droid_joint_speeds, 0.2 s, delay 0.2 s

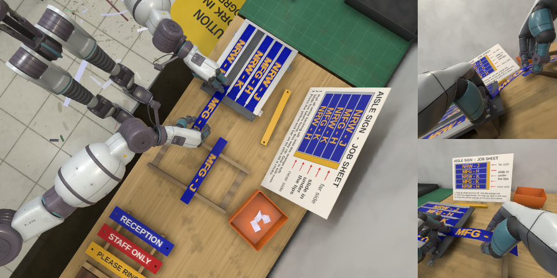R joints 62 40 -86 115 19 -50 103, 570 69 72, 0 56 -83, 100 1 1, 15, tips 21 33 153, 23 83 155, 9 54 93. L joints -7 29 -14 124 -22 -37 49, 559 220 61, 62 -2 -78, -79 0 -62, 0, tips 30 -55 100, 25 -64 155, 8 -54 93. Torso joints 566. Base. Camera 670 -19 1041, -4 6 -100, 83 55 0

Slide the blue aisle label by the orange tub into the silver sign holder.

[-0.01, 0.02, 0.01, 0.04, -0.05, -0.01, 0.02, 0.88, 0.000, 0.000, 0.000, 0.000, 0.000, 0.000, 0.000, 0.000, 0.000, -0.06, 0.13, 0.12, -0.01, 0.09, 0.10, 0.05, 1.00, 0.000, 0.000, 0.000, 0.004, 0.017, -0.005, 0.000, 0.000, 0.000, -0.003, 0.000, 0.000, 0.00]
